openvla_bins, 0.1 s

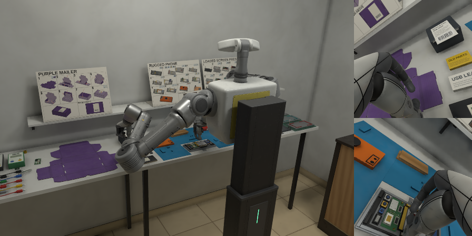R 135 135 1990, -2 93 36, -34 -34 87, 0, tips 18 39 122, 19 61 124, 7 48 70, -11 46 61. L -295 127 1745, -2 94 35, 66 28 -70, 5, tips 17 -35 122, 19 -66 124, 6 -47 80, -11 -44 72. Base. Camera 896, 2 -93 -35

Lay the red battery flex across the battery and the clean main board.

126 133 129 128 128 128 0 128 128 128 128 128 128 128 128 128 128 128 128 128 128 128 128 128 128 12 128 128 128 128 128 128 128 128 128 128 128 128 128 128 128
